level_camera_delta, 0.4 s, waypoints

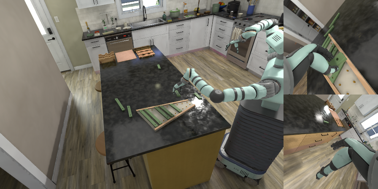R 725 634 1325, 0 100 0, -63 0 77, 81, tips 13 -10 103, 18 89 104, 3 90 105. L 204 837 1062, -1 100 0, 98 0 22, 22, tips 13 -22 104, 18 -56 105, 4 -57 105. Base. Camera 976, -7 61 79, 99 12 0

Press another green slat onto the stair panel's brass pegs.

R499501502500500500500 L515510499500517500485t501489497i500507498m500503500 B500500500
